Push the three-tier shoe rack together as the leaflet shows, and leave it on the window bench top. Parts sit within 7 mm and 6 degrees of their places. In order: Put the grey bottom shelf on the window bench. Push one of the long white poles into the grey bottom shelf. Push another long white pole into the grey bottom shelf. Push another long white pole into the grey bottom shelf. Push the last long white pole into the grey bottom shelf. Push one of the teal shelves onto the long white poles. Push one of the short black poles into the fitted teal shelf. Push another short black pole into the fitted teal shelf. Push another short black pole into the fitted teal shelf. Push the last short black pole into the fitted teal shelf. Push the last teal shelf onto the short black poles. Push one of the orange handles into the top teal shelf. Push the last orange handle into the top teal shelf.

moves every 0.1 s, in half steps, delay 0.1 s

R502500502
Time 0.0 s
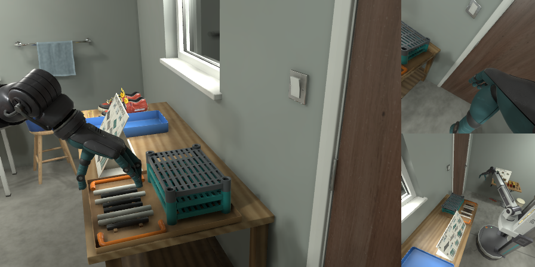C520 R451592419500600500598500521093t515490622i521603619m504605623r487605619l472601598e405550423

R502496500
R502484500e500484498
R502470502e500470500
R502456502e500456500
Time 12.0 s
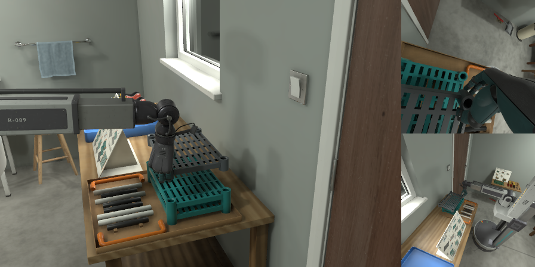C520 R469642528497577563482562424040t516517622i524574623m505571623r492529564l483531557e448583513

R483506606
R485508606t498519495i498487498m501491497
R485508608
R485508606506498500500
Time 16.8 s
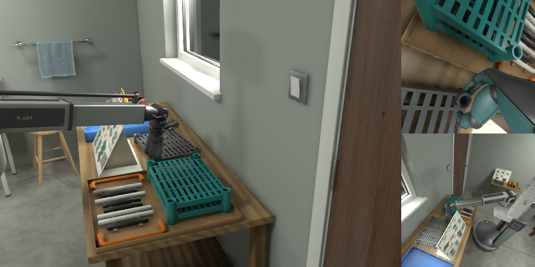C520 R448673628487577563492562422048t515511621i524575623m506573622r492529564l482531557e436611601

R502462498t500504500r499501506l500500509
R502482498l501499508
R502494500r500501507l500501507
Rr500501506
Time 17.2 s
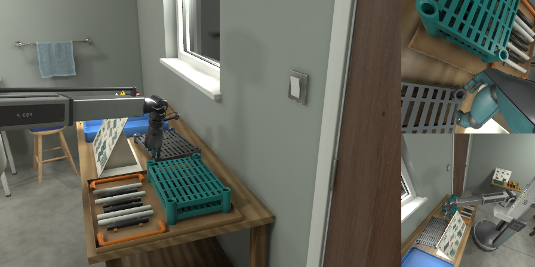C520 R448665628487577563492562422050t515514622i524579623m506579622r492530571l482531563e436604600

Rm501501500l500502505
Ri500501500r500501502l500501502
Rr500501501l500501502
Rl500501502
hold
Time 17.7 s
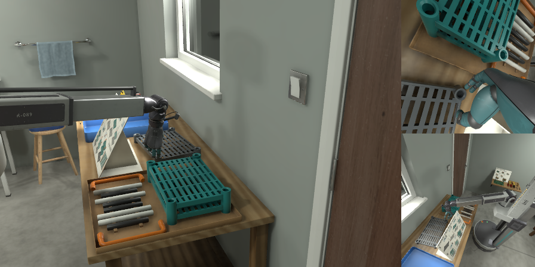C520 R448665628487577563492562422051t515514621i524580623m507580622r492531578l482533570e436604600

Rt500498501i499504500m499496500l500500501
Rt500491502i497512500m498485494
Rt500482501i494519497m499466480
Rt500480500i493519496m500464471
Rt500484499
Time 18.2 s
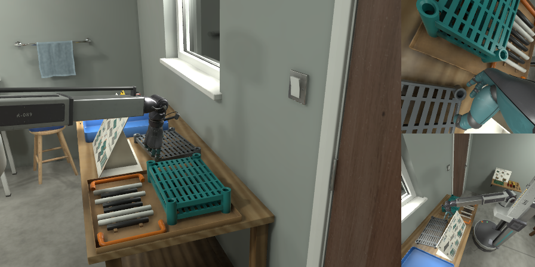C520 R448665628487577563492562422058t515502623i520594622m503556612r492532578l482532570e436604600

Ri497506498
Rm500495492
Rm500496493
Rt500502500i499499501
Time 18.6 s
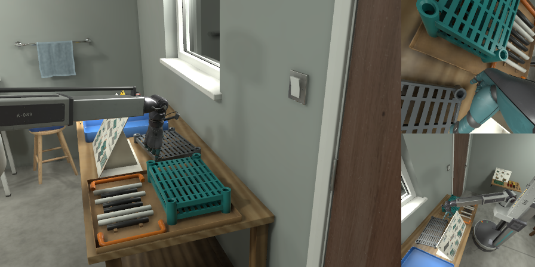C520 R448665628487577563492562422066t515490622i516603619m506538591r492532578l482532570e436604600

R500496494500494498500t500505500i499495502
R498494490500484494500t500508500i499492502
R498488482500470488500t500510500i500490503
R496484478500458484500t500511499i500490502
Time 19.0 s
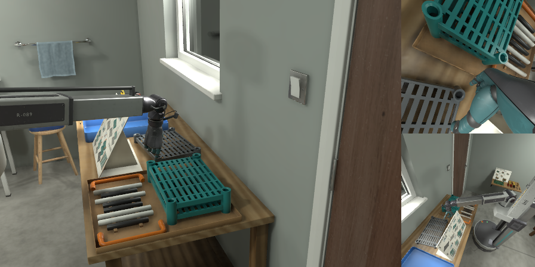C520 R447664627484577562500563422055t515496622i515597620m506536587r492532578l482532570e435603600

R494482474500452482500t500511500i500492502
R494482472498448482500t500511500i500492501
R494480472498448480500t500510500i500492501
R494480472500448480500i500490501
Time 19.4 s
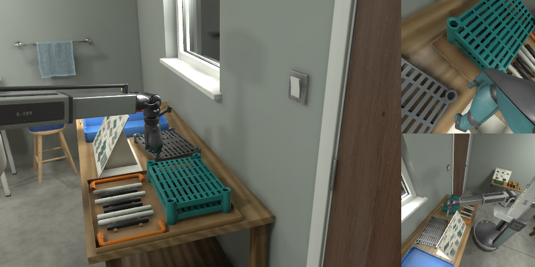C520 R446660621473580553536559428037t515509622i515587622m506536587r492532578l482532570e430600595

R492480472500446480500t500505500i500489500
R492482474498448480500t500504500i500489500
R492482474498448480500t500504500i500492500
R492482474500448482500t500506500
